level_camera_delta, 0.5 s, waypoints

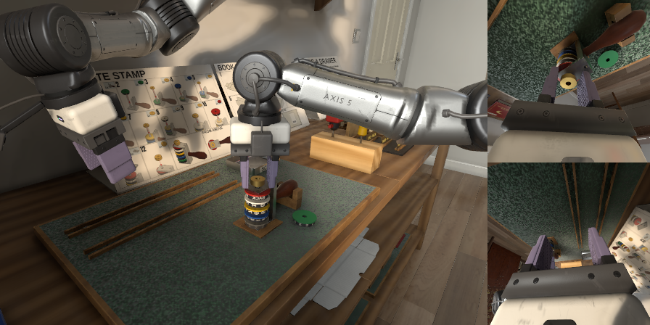R -198 169 414, 19 96 21, -74 0 67, 62. L 27 222 481, 0 100 0, 100 0 5, 34. Base. Camera 1157, 0 37 93, 100 -1 0

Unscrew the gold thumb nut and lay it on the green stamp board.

R500500499 L500500499501628500500 B499500500
